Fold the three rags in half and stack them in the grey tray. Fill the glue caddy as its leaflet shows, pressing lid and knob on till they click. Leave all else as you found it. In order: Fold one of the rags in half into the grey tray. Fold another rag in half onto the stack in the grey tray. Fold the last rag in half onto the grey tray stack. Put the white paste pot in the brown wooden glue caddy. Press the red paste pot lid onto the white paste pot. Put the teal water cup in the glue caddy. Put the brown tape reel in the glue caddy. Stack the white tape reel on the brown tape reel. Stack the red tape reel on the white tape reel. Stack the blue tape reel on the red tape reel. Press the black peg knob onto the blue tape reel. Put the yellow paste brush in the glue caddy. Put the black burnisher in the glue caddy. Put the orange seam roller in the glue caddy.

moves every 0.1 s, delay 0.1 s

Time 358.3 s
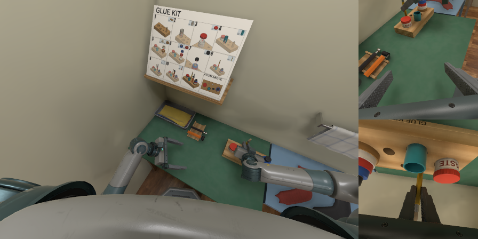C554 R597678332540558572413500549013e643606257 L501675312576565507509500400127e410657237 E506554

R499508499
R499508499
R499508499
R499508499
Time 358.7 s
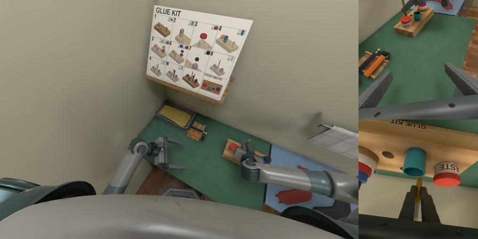C554 R597680332540558572413500549013e643607257 L501675312576565507509500400127e410657237 E506554

hold
hold
hold
hold
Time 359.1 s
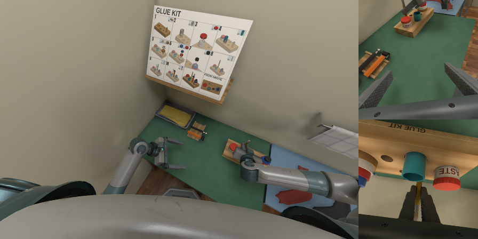C554 R598683332540557572413500549013e642608257 L501675312576565507509500400127e411657237 E506554

R499501500500500500511
hold
R500500500
hold
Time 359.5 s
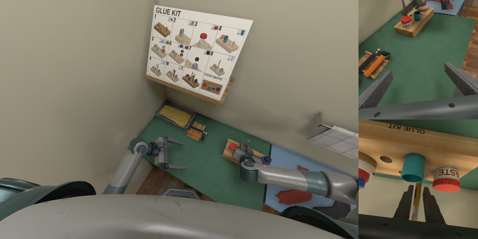C554 R597683332540557572413500549024e642608257 L501675312576565507509500400127e410657237 E506554

hold
hold
hold
R497495495
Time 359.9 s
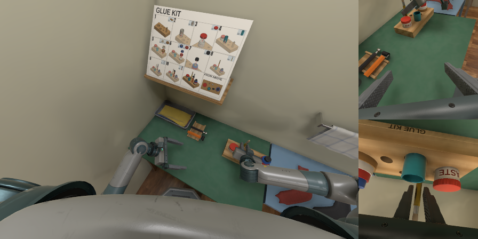C554 R598683332540557572413500549024e642608257 L501674312576565507509500400127e410657237 E506554

R494491490
R490486483
R486482479500500501500
R481480480499503504500
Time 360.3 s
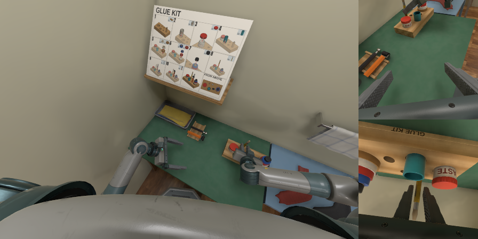C554 R596680328540557572413500549024e642608256 L501675312576565507509500400127e410657237 E506554

R476479485498506508503
R472481493496509512500
R471484499495511515500e489508518
R473488505495513517500e489507521
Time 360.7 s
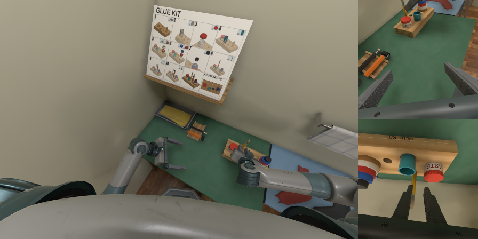C554 R588674324539563567417493555027e641610257 L501675312576565507509500400127e410657237 E506554

R474492508495513518500
R476494511495513518500
R477495511495513518503
R477494511495513518500
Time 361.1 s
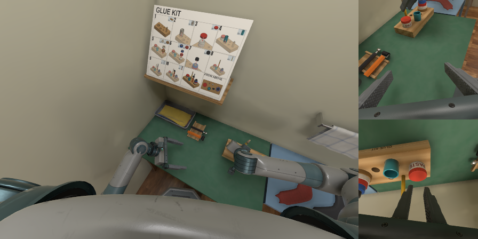C554 R579671327533575557429480568027e638612263 L501674312576565507509500400127e411657237 E506554

R476494511494513518500
R476494511494513518500
R476494512494513518500
R478496513495513518500
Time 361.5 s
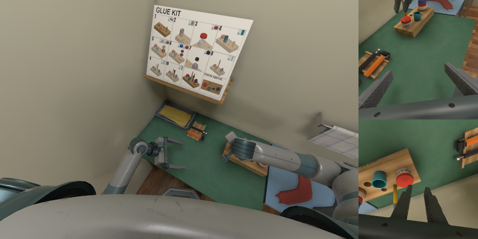C554 R571670331524585547446471579030e634613269 L501674312576565507509500400127e411657237 E506554

R479498514495513518500
R480501515495513518500
R481503517495513518500
R481504518495513518500
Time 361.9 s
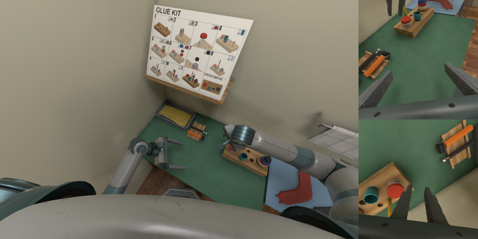C554 R565669336514591540464467587030e632615272 L501674312576565507509500400127e411657236 E506554

R481505518495513518500
R482505518495513518500
R482504518495514518500
R482504518495513518500
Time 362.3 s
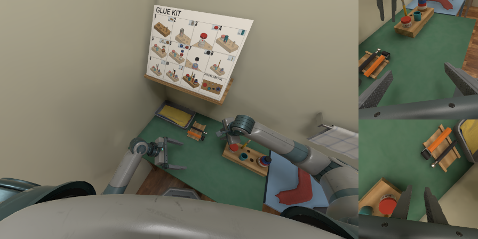C554 R558671343498595532488468594030e629616273 L501674312576565507509500400127e411657236 E506554

R481504518495513519500
R481505519495513518500
R481507519495513518500
R480512518495513518500
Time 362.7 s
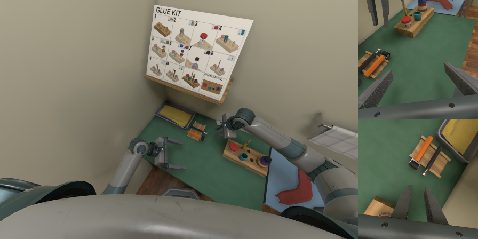C554 R552673350482594527509474596030e627619274 L501674312576565507509500400127e411657236 E506554

R480517518495513518500
R479519518495514518500
R479520519496514518500
R480521518496514518500
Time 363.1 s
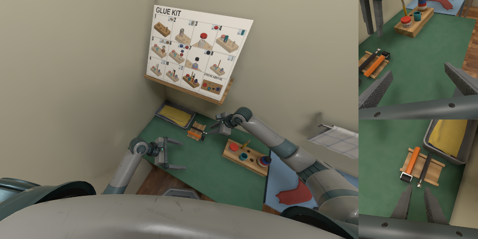C554 R546679356466591525529485594030e622624273 L501674312576565507509500400127e411657236 E506554

R480521519496513518500
R479522517496511515500
R480523516497509512500
R481523512
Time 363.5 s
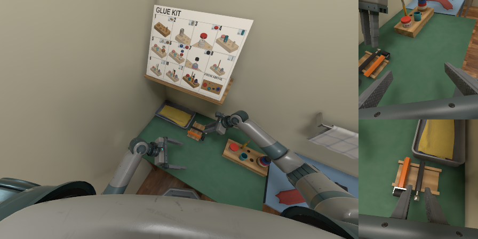C554 R540686362453584527544496590030e616630272 L501674312576565507509500400127e411657236 E506554

R486519508
R491511504
hold
hold
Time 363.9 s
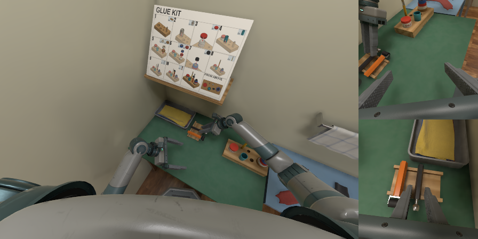C554 R534693366449582527548500588030e610634273 L501674312576565507509500400127e411657236 E506554

R500499499500500500500
hold
hold
R498503501
R496506502
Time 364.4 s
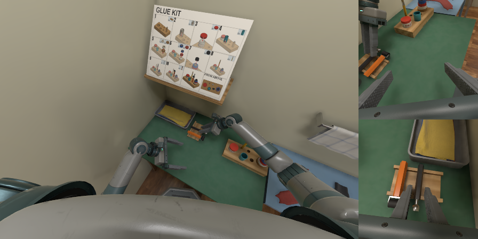C554 R534693366449582527548500588030e610634273 L501674312576565507509500400127e411657236 E506554

R493509502
R493509503
R493509503
R494509503
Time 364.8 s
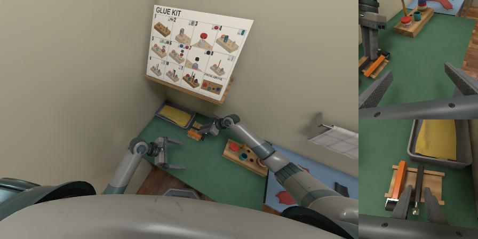C554 R532697367449582527548500588030e608635274 L501674312576565507509500400127e411657236 E506554

R496506501
hold
R499500499
hold
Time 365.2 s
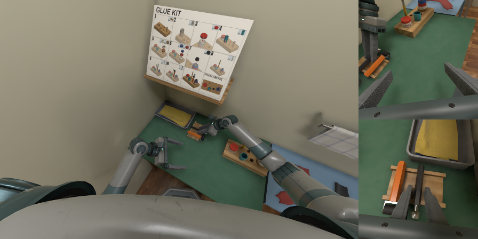C554 R531699368449582527548500588030e606636275 L501674312576565507509500400127e411657236 E506554

hold
R500499499500500500494
hold
R500499499500500500494
hold
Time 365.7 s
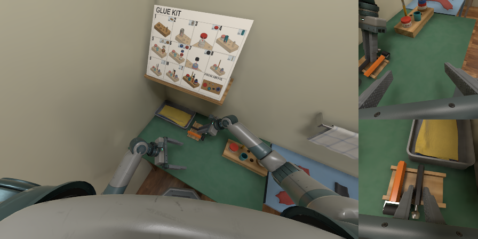C554 R531699368449582527548500588017e606636275 L501674312576565507509500400127e411657236 E506554

R499499500500500500494
hold
R499499499500500500494
R500499499
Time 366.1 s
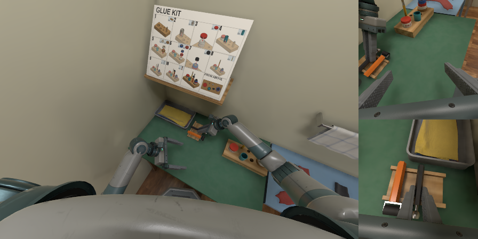C554 R531699368449582527548500588017e606636275 L501674312576565507509500400127e411657236 E506554

hold
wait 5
R501493499
R503487498
R506476496501499499500
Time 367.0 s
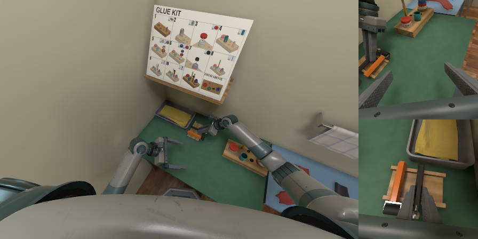C554 R531698368449582527548500588017e606636275 L501674312576565507509500400127e411657236 E506554

R509469493501498497500
R515463488502495493500
R520460483503493490500
R524461481504490487500
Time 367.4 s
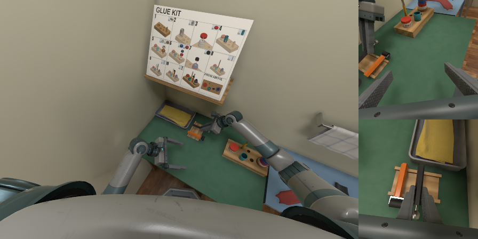C554 R535688365453584527545496589017e611633275 L501674312576565507509500400127e411657236 E506554

R524465481504489486500
R522474483504488484500
R518482485504488483500
R516487487504487482500
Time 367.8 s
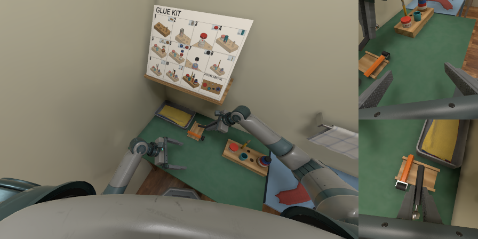C554 R543677359464590527531485594017e620625275 L501674312576565507509500400127e410657236 E506554

R515489488505487482500
R515489488505487482500
R514489488505487483500
R514490488505487483500
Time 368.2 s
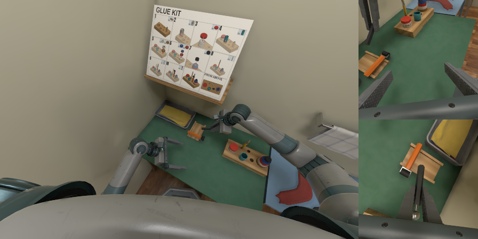C554 R548674355478594527515476596017e623620278 L501674312576565507509500400127e411657236 E506554

R515490488505487482500
R516491487505487482500
R516491486505487482500
R517493485505487482500
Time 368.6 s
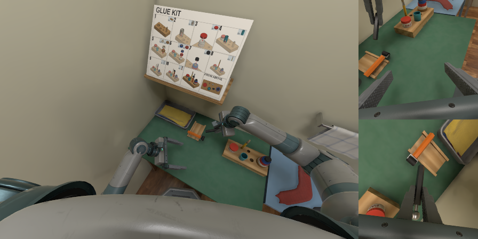C554 R554670351495595532491468594017e625617280 L501674312576565507509500400127e411657236 E506554

R518495485505487482500
R519495485505487482500
R519495484505487483500
R518495484505487483500
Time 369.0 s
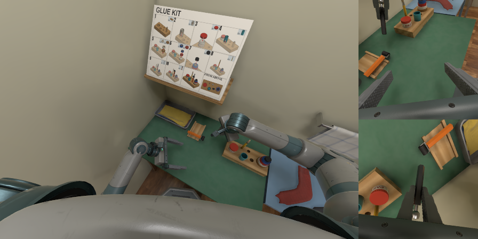C554 R559669347508593537473467590017e627614280 L501674312576565507509500400127e411657236 E506554

R518495484505488482500
R518495485505488482500
R517494485505487482500
R517494485505487482500
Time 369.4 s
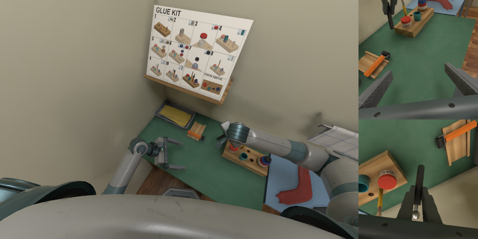C554 R566667342521587544453469583017e630612279 L501674312576565507509500400127e411657236 E506554

R518494484505487482500
R519495484505487482500
R520495484505487483500
R524496483505487483500
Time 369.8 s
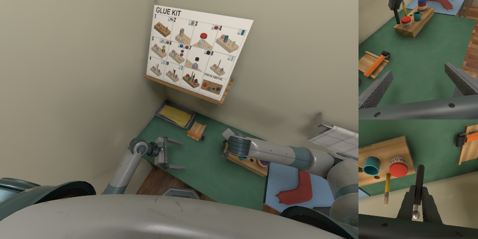C554 R572666336531579554435477572017e632611276 L501674312576565507509500400127e411657236 E506554

R528497481505488482500
R531498480506488482500
R532498479505488482500
R533499480505489484500
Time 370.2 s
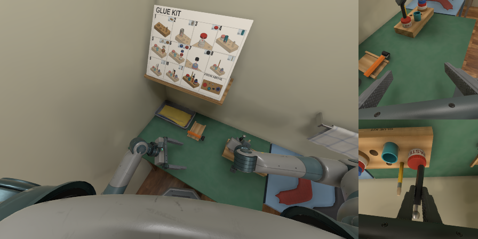C554 R583665330538566565419489558017e638608269 L501674312576565507509500400127e411657236 E506554

R533499480504490487500
R534499481503494492500
R534500483501497496500
R532500489
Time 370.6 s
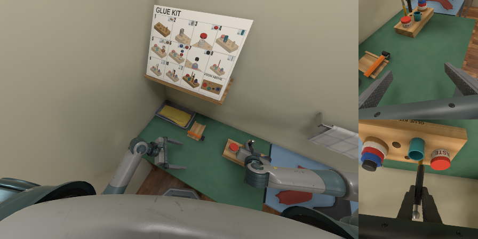C554 R594665323540558571413499549017e645602259 L501674312576565507509500400127e410657237 E506554

R529502496
R524504506
R519508513
R512512514
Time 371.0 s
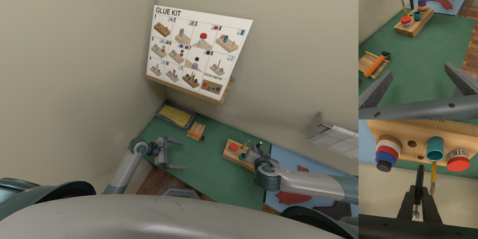C554 R603666322540558571413500549017e651594252 L501674312576565507509500400127e410657237 E506554

R507516510
R503516506
R501515502
R499512500
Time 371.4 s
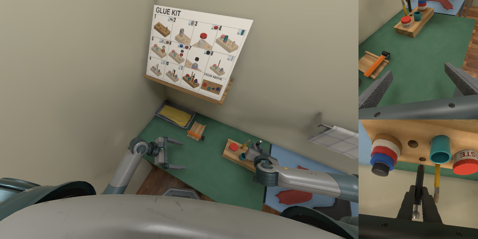C554 R607671327540558571413500549017e651594252 L501674312576565507509500400127e410657237 E506554

R499508499
R499504499
hold
hold
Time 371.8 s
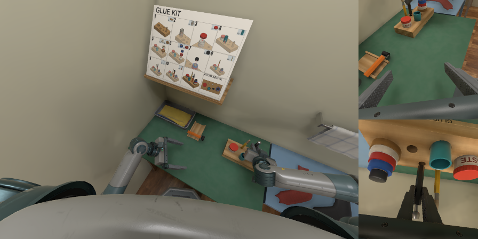C554 R607675327540558571413500549017e650595252 L501674312576565507509500400127e410657237 E506554

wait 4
R498498499
hold
hold
hold
R499501499
R499502499e499500504
R499504499
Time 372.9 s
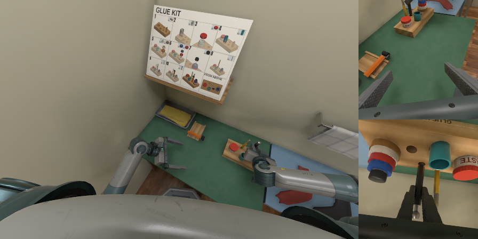C554 R607675327540558571413500549017e650596252 L501674312576565507509500400127e410657237 E506554

R499504500
R499504500
R499504500
R499503499
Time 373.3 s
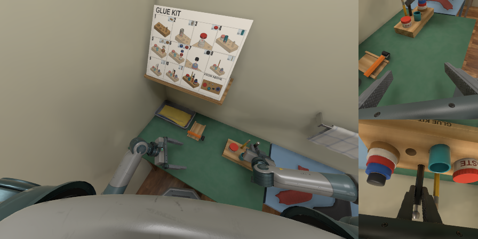C554 R607677327540558571413500549017e649596253 L501674312576565507509500400127e410657237 E506554

R499503499
R499502499
hold
hold
